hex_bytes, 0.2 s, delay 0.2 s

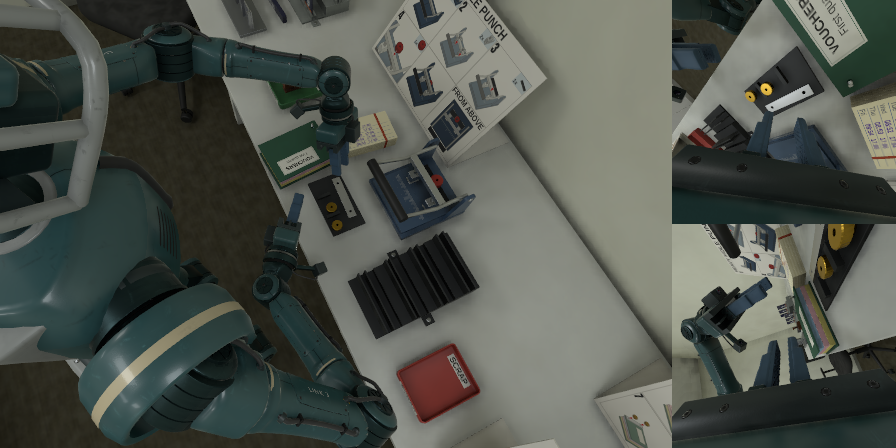R -36 853 397, 21 8 97, -10 99 -6, 12. L 56 842 485, 11 92 -38, 44 30 84, 29. Base. Camera 1745, 5 93 38, 100 -5 0

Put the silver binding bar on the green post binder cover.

800800800800800800E3A7F37F38357F37E6429BC7800800800
